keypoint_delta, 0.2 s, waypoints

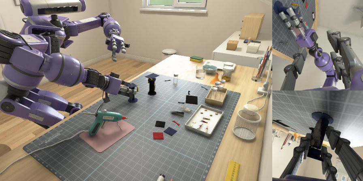R -37 473 892, 71 52 48, -61 12 78, 30. L -116 313 1036, 14 20 -97, 45 -89 -12, 56. Camera 536, -1 47 88, 100 2 0

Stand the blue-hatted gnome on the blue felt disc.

R500503500498501503503500496 L500500500
